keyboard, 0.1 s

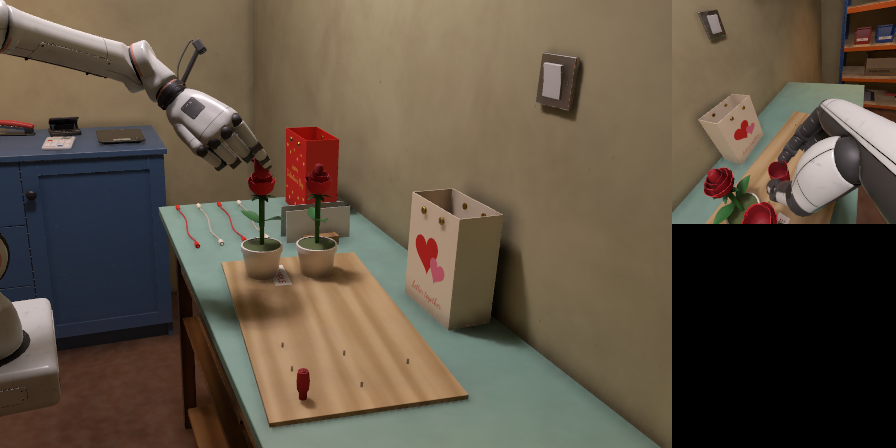R -143 321 1280, 60 72 35, 50 0 -87, 13, tips 21 42 176, 22 89 178, 9 64 89, -14 60 80, -31 59 73. Camera 611, 1 33 94, 100 -4 0

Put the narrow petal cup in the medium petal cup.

> a1 r1 w1 x13
